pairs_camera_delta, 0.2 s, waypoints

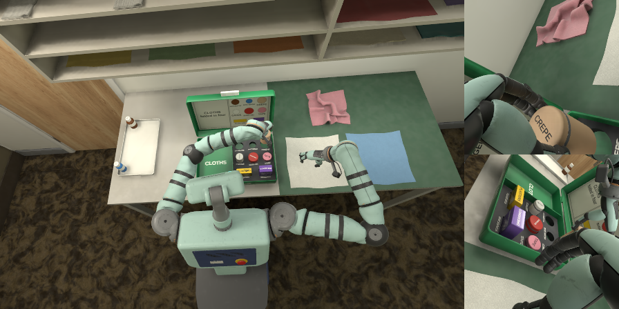R 340 37 1078, 7 39 92, -91 -36 22, 48, tips 13 9 104, 18 69 106, 3 70 105. L 165 -101 1190, 6 40 92, -54 78 -30, 41, tips 13 -11 104, 18 -65 106, 3 -66 105. Base. Camera 1209, -7 -39 -92

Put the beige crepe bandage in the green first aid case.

R: position x=+0 y=+0 z=+0 grip=+1 thumb thumb_x=+0 thumb_y=+0 thumb_z=+0 index index_x=+0 index_y=+0 index_z=+0 middle middle_x=+0 middle_y=+0 middle_z=+0 | L: position x=+5 y=+11 z=+27 rotation rx=+0.2 ry=+0.3 rz=-0.1 grip=-15 thumb thumb_x=+1 thumb_y=-14 thumb_z=-2 index index_x=-2 index_y=+10 index_z=-2 middle middle_x=+0 middle_y=+5 middle_z=-1
